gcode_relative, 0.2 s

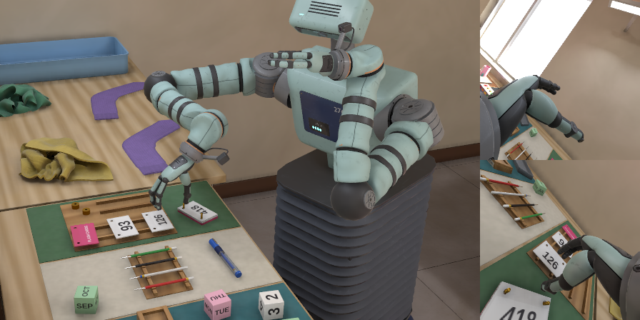R 560 -141 53, 8 2 -100, 96 -26 7, 60, tips 13 3 105, 18 76 105, 3 76 106. L 458 76 449, 53 -85 -1, -84 -51 -20, 81, tips 13 10 103, 18 -89 104, 3 -89 105. Base. Camera 1491 948 868, -66 -61 -44, -70 72 4

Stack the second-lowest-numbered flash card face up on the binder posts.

T1 G91 G1 X20.7 Y-5.4 Z-0.7 A-0.4 B2.6 C-4.8 S60.4
